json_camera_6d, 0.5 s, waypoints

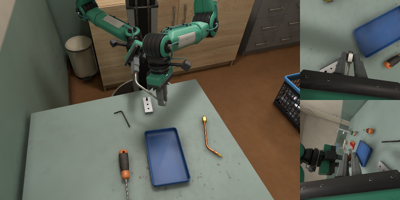R -57 -112 847, 7 79 -60, -47 56 68, 7. L 46 1 794, 11 82 55, -47 54 -70, 19. Camera 1505, -1 -68 -73
{"right": {"position": [-0.057, -0.112, 0.847], "rotation": [-0.880, -0.238, -0.410, -0.470, 0.558, 0.684], "gripper": 0.007}, "left": {"position": [0.046, 0.001, 0.794], "rotation": [0.874, 0.182, -0.450, -0.472, 0.536, -0.700], "gripper": 0.019}}

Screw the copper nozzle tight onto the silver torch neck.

{"right": {"position": [-0.057, -0.112, 0.847], "rotation": [-0.831, 0.381, 0.406, 0.552, 0.469, 0.690], "gripper": 0.004}, "left": {"position": [0.046, 0.001, 0.794], "rotation": [0.875, 0.174, -0.452, -0.469, 0.537, -0.701], "gripper": 0.000}}
